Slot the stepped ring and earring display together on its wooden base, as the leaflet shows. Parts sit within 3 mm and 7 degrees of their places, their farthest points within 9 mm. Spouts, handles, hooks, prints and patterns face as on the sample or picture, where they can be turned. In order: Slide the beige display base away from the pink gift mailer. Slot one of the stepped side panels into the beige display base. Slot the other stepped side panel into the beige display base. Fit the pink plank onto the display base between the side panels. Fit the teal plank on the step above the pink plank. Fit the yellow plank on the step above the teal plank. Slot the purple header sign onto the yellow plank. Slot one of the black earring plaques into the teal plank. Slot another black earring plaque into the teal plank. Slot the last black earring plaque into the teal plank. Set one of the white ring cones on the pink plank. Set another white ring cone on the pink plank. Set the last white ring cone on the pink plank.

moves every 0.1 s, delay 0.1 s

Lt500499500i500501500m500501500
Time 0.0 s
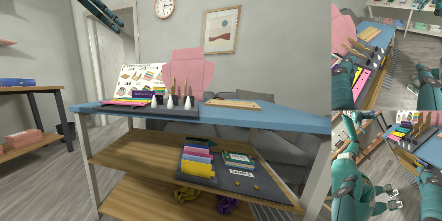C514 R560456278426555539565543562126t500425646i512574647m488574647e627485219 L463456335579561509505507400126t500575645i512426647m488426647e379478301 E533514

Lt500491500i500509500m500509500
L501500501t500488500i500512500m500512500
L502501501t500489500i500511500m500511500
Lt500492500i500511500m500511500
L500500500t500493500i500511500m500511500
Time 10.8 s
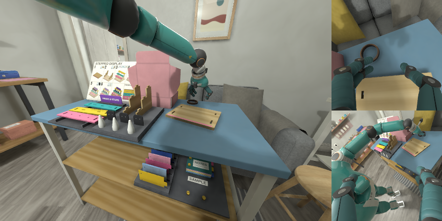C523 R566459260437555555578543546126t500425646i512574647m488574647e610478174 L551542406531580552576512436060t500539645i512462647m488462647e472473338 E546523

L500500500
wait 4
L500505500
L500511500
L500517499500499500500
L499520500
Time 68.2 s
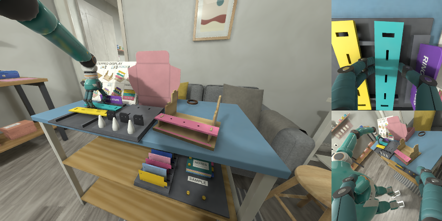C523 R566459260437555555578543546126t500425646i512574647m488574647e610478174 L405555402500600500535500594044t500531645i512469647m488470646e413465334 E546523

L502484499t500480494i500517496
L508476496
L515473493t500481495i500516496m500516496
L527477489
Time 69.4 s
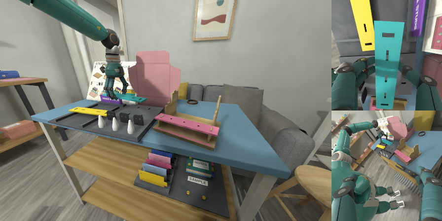C523 R566459260437555555578543546126t500425646i512574647m488574647e610478174 L447535384500600500541500591044t500531645i512470646m488470646e406449327 E546523

L551489479499502499500e516496508
L551490479499503500500
L551490479500503500500
L551488479500502500500
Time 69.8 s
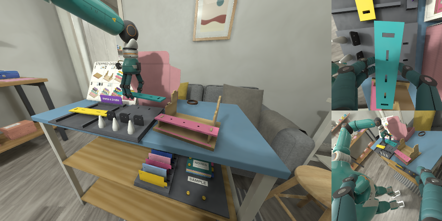C523 R566460260437555555578543546126t500425646i512574647m488574647e610478174 L469531375499600500544500590044t500531645i512470646m488470646e412448331 E546523

L551488480500502499500
L551489480499503499500e531495510
L551489480
L551489479500502500500
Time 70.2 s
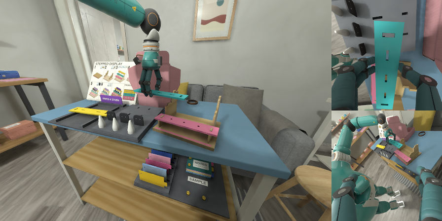C523 R566459260437555555578543546126t500425646i512574647m488574647e610478174 L488527367500600500547500588044t500531645i512470646m488470646e424446335 E546523

L549490480500502500500
L545495482500502500500
L538502485500502500500
L527514489
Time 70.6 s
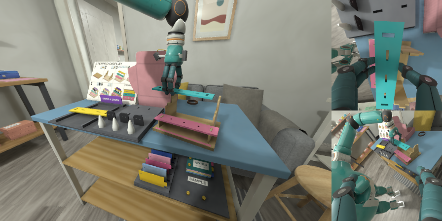C523 R566459260437555555578543546126t500425646i512574647m488574647e610478174 L511523358499600500550500587044t500531645i512470646m488470646e439445338 E546523

L517523493
L508525496e513507502
L503519499
L501510500
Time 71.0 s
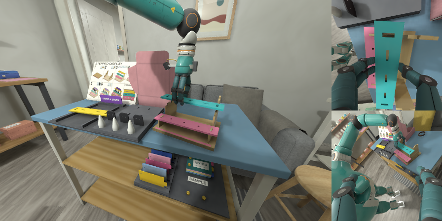C523 R566459260437555555578543546126t500425646i512574647m488574647e610478174 L518532355499600500550500586044t500531645i512470646m488470646e449448339 E546523

L500504500
hold
hold
hold
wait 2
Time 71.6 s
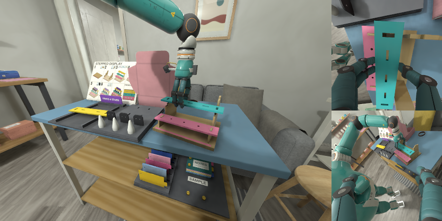C523 R566459260437555555578543546126t500425646i512574647m488574647e610478174 L518534355500600500550500586044t500531645i512470646m488470646e449449340 E546523

L501503502499501499500
L501506504498501498500
L501507503
L501505502
L501504500
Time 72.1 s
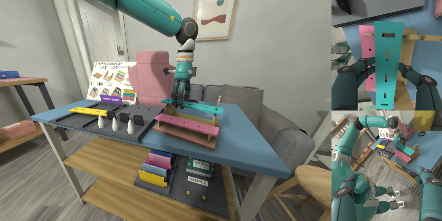C523 R566459260437555555578543546126t500425646i512574647m488574647e610478174 L518536356501600498551501586044t500531645i512470646m488470646e449451340 E546523

L500504500
L500505500
L500505500
hold
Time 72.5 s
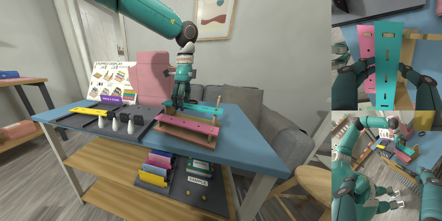C523 R566459260437555555578543546126t500425646i512574647m488574647e610478174 L518538356501600498551501586044t500531645i512470646m488470646e450452340 E546523

hold
L500498499
L500494499
hold
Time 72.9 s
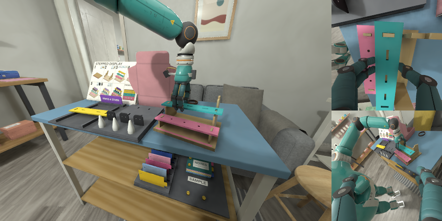C523 R566459260437555555578543546126t500425646i512574647m488574647e610478174 L518538356501600499551501586044t500531645i512470646m488470646e450452340 E546523

hold
hold
hold
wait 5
L500497500502500502500
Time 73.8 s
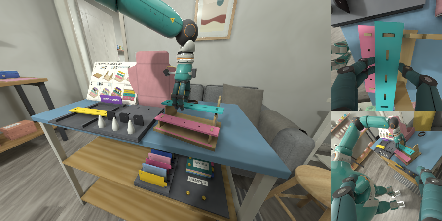C523 R566459260437555555578543546126t500425646i512574647m488574647e610478174 L518536356501600498551501586044t500531645i512470646m488470646e449451340 E546523

L500496500503499503500
L501498500
L500502500
L500504500
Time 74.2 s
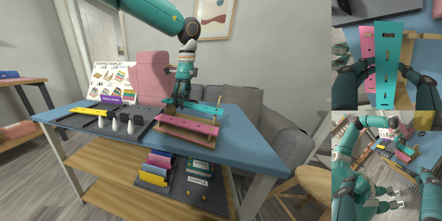C523 R566459260437555555578543546126t500425646i512574647m488574647e610478174 L518536356499600501550500586044t500531645i512470646m488470646e451451340 E546523

L500505500
L500505500
L500505500
hold
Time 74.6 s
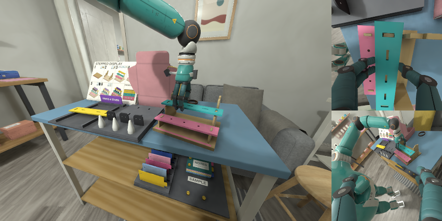C523 R566459260437555555578543546126t500425646i512574647m488574647e610478174 L518537356499600501550500586044t500531645i512470646m488470646e451451340 E546523

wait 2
Lt500490498i500507499m500508499
Lt500499500i500501500m500501500
Lt500501500i500499500m500499500
Lt500503500i500497500m500497500
Lt500503500i500496500m500496500
Lt500505500i500495500m500495500
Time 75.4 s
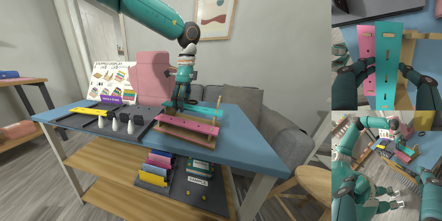C523 R566459260437555555578543546126t500425646i512574647m488574647e610478174 L518538356499600501550500586048t500533645i512468647m488468647e451452340 E546523

hold
hold
Lt500501500
hold
hold
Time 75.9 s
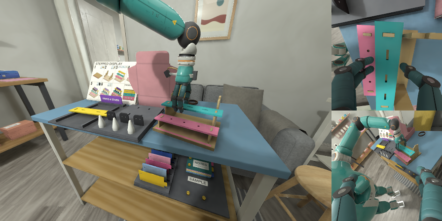C523 R566459260437555555578543546126t500425646i512574647m488574647e610478174 L518538356499600501550500586057t500538645i512463647m488464646e451452340 E546523

hold
L500492500
L501485499
L504484496
L507489491
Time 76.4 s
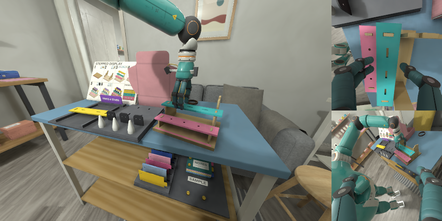C523 R566459260437555555578543546126t500425646i512574647m488574647e610478174 L518534356499600501550500586057t500538645i512463647m488464646e450450340 E546523

L514495481
L521499472
L527501466e525496497
L527501465
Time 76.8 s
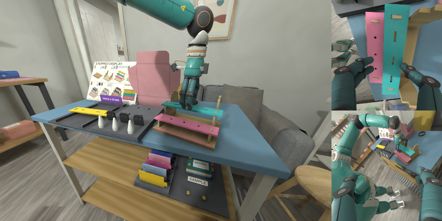C523 R566459260437555555578543546126t500425646i512574647m488574647e610478174 L525532346499600501550500586057t500538645i512463647m488464646e454449339 E546523

L521502473
L514503482
L507507491
L502508497
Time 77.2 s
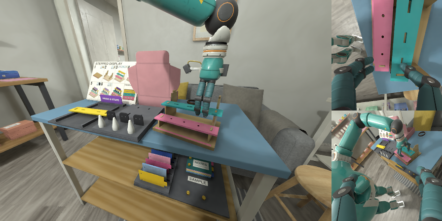C523 R566459260437555555578543546126t500425646i512574647m488574647e610478174 L533533336499600501550500586057t500538645i512463647m488464646e464448338 E546523

L500508501
L499509500
L499509500
L498509500t500502501
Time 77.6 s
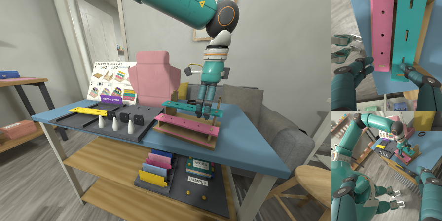C523 R566459260437555555578543546126t500425646i512574647m488574647e611478174 L534535336500600502550498586056t500537645i512463647m488464646e465449338 E546523

hold
hold
L498510500t500503502
L498512500
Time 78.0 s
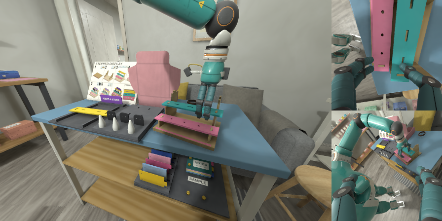C523 R566459260437555555578543546126t500425646i512574647m488574647e611478175 L534535336501600503550497586056t500537644i512463647m488464646e465449338 E546523

L498513500
L497515500t500504502
L497515500t500505502
hold
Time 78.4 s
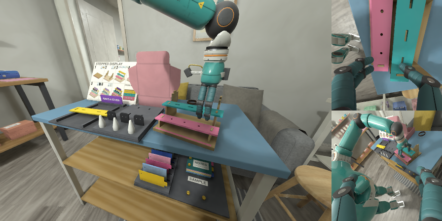C523 R566459260437555555578543546126t500425646i512574647m488574647e611478175 L535535336502600504550496586055t500536645i512463647m488464646e465449338 E546523

Lt500506502
Lt500506503
L497512500
L497505501t500506503
L497496501t500506502
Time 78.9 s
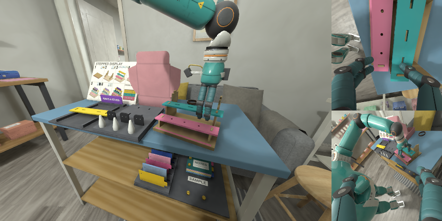C523 R566459260437555555578543546126t500425646i512574647m488574647e611478175 L535535336502600504550495586056t500537645i512463647m488464646e465449338 E546523

L498479502t500506501
L499461501t500502500
L496451500t500497499
L490452500499499501500t500496498e486475494
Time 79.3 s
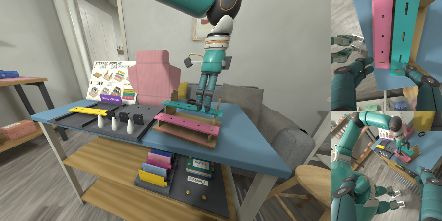C523 R566459260437555555578543546126t500425646i512574647m488574647e610478174 L534528336500600502550499586062t500542647i512463647m488464646e462445337 E546523

L481461501499498501500e477480496
L471473502t500498499e469487498
L458488503499498501500
L450497504500497500500
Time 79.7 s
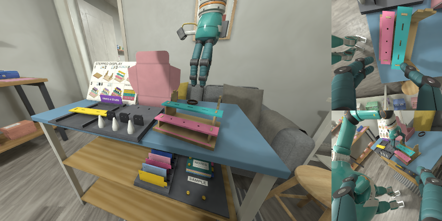C523 R566459260437555555578543546126t500425646i512574647m488574647e610478174 L526509336499600501549500587058t500538645i512463647m488463646e452437336 E546523

L446504507500497500500
L445506511500497500500
L445507515499497501500
L446507518499497501500
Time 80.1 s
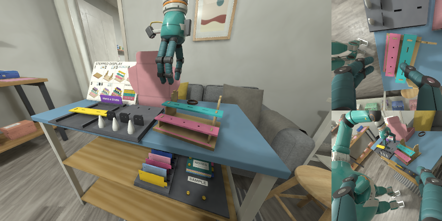C523 R566459260437555555578543546126t500425646i512574647m488574647e610478174 L506509339500600501546499589058t500538645i512463647m488463646e430438334 E546523

L448507520499497500500
L449507522500497500500
L449506523500497501500
L449506523500497501500
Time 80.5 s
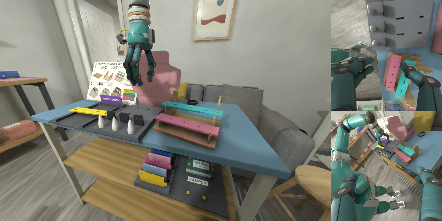C523 R566459260437555555578543546126t500425646i512574647m488574647e610478174 L483512347500600500541500591058t500538645i512463647m488463646e409443327 E546523

L448506524500497500500
L448506524500497500500
L449506523500497500500e477508482
L449506523
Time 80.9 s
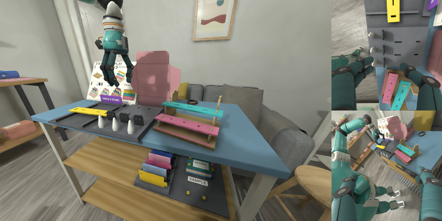C523 R566459260437555555578543546126t500425646i512574647m488574647e610478174 L458514358500600500537500593058t500538645i512463647m488463646e396445318 E546523

L449506523500498500500
L448507523500497501500
L449506523501496501500
L450507523501497500500
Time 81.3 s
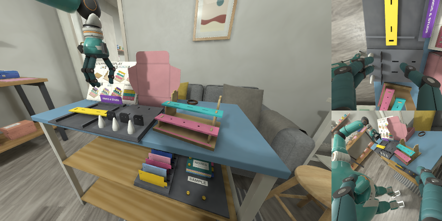C523 R566459260437555555578543546126t500425646i512574647m488574647e610478174 L435517369500600500533500594058t500538645i512463647m488463646e388448312 E546523

L451511522500497500500
L455518520500497501500
L464528517
L474537512501498500500e507504510
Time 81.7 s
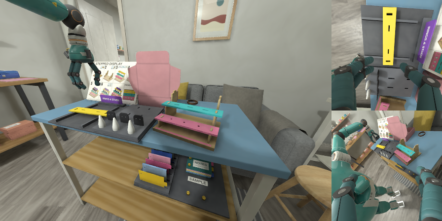C523 R566459260437555555578543546126t500425646i512574647m488574647e610478174 L417521377500600500529500596058t500538645i512463647m488463646e387447310 E546523

L485542507e511503514
L494542503e515499516
L498535500
L499524499500499500500
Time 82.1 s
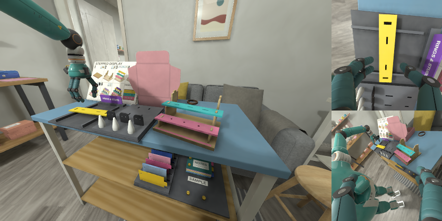C523 R566459260437555555578543546126t500425646i512574647m488574647e610478174 L407537382500600500527500596058t500538645i512463647m488463646e392448316 E546523

L500511500
L500503500
hold
hold
hold
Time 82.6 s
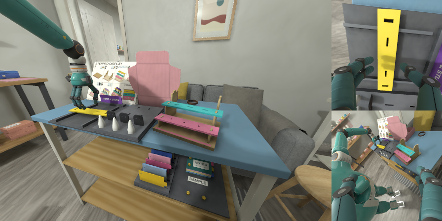C523 R566459260437555555578543546126t500425646i512574647m488574647e610478174 L407545382500600500526500597058t500538645i512463647m488463646e395448319 E546523

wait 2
L500505500
L500510500
L500514500
L500516500
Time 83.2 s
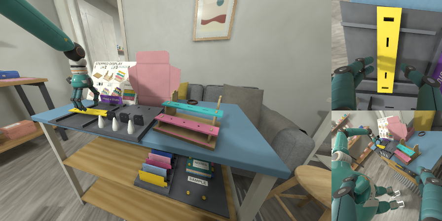C523 R566459260437555555578543546126t500425646i512574647m488574647e610478174 L407548382500600500526500597058t500538645i512463647m488463646e396449320 E546523

L500515500
L499512500
hold
L500502500
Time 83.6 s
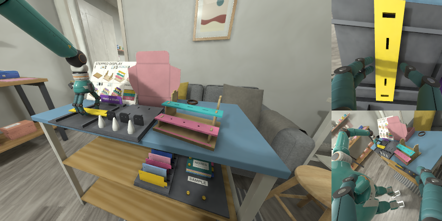C523 R566459260437555555578543546126t500425646i512574647m488574647e610478174 L407554382500600500526500596058t500538645i512463647m488463646e399450323 E546523

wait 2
Lt500496500i500504500m500504500
Lt500490500i500505500m500505500
Lt500495500i500505500m500505500
Lt500495500i500505500m500505500
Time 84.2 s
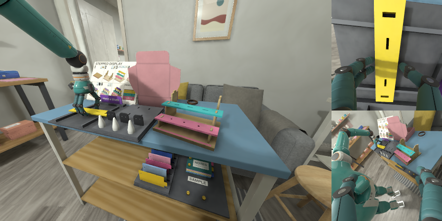C523 R566459260437555555578543546126t500425646i512574647m488574647e610478174 L407554382500600500526500597052t500534646i512466647m488466647e399450323 E546523

Lt500499500i500501500m500501500
Lt500490498i500506499m500506499
Lt500481494i500513497m500513497
Lt500475491i500518495m500518495
Lt500478493m500517496
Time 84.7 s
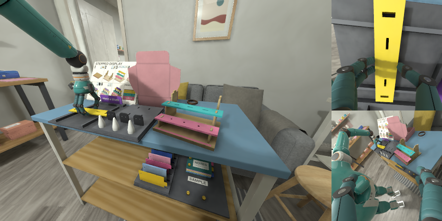C523 R566459260437555555578543546126t500425646i512574647m488574647e610478174 L407554382500600500526500597045t500530645i512468647m488468647e399450323 E546523

Lm500518496
Lt500480494
Li500517496m500517496
hold
L500499500t500481494i500516496m500516496
L501492500
L503485500
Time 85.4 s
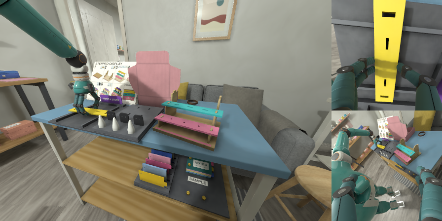C523 R566459260437555555578543546126t500425646i512574647m488574647e610478174 L407554382500600500526500596044t500529645i512468646m488469646e399450323 E546523

L512483498
L524484496500501500500
L537485494
L547486493500502500500
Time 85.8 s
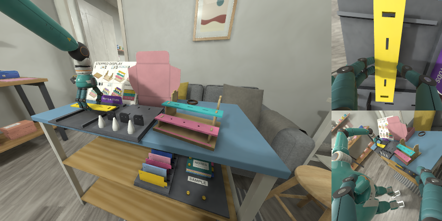C523 R566459260437555555578543546126t500425646i512574647m488574647e610478174 L414547381500600500527500596044t500529645i512468646m488469646e396448320 E546523

L553486492500503500500
L554486492500504500500
L554485492499504500500
L554485492499504500500
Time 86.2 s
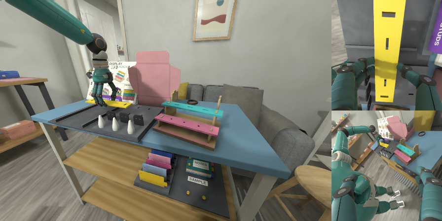C523 R566459260437555555578543546126t500425646i512574647m488574647e610478174 L436540377500600500531500595044t500529645i512468646m488469646e398448321 E546523

L555485492500504500500
L554486491500503500500
L554485492500503500500
L554485492499504499500
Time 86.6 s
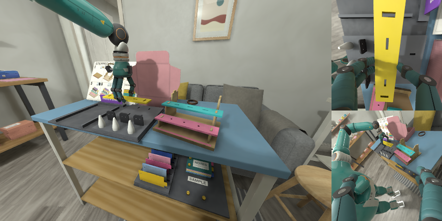C523 R566459260437555555578543546126t500425646i512574647m488574647e610478174 L460534373499600500536500593044t500529645i512468646m488469646e406447327 E546523

L554485492499504499500
L554485492500504500500
L554485492500504500500
L554485492500504500500
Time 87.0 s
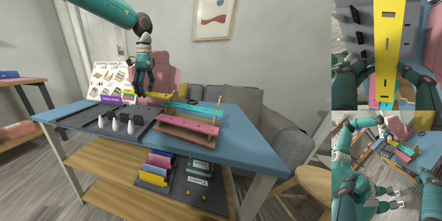C523 R566459260437555555578543546126t500425646i512574647m488574647e610478174 L480528370500600500541501591044t500529645i512469646m488469646e419447334 E546523

L554486492500503500500e542494509
L554486492500503500500e543495507
L554485492500504499500e544497505
L553486492500504500500
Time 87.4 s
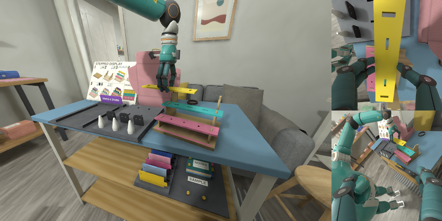C523 R566459260437555555578543546126t500425646i512574647m488574647e610478174 L507521366500600499546501589044t500529645i512469646m488469646e437445338 E546523

L549485493501503500500
L543490493501502500500
L533499495
L524509497500501499500
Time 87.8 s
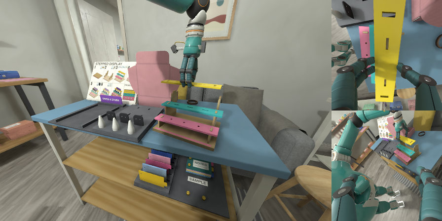C523 R566460260437555555578543546126t500425646i512574647m488574647e610478174 L525516363499600500550501587044t500529645i512469646m488469646e456445338 E546523

L512516498
L504517499
L500511500
hold
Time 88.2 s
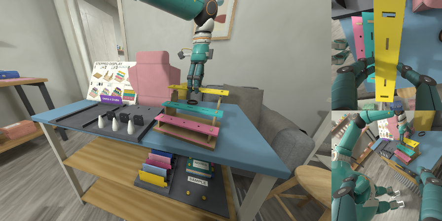C523 R566460260437555555578543546126t500425646i512574647m488574647e610478174 L532522362500600500550500586044t500529645i512469646m488469646e462449338 E546523

hold
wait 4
L501501502
L502502504499500501500
L502504504
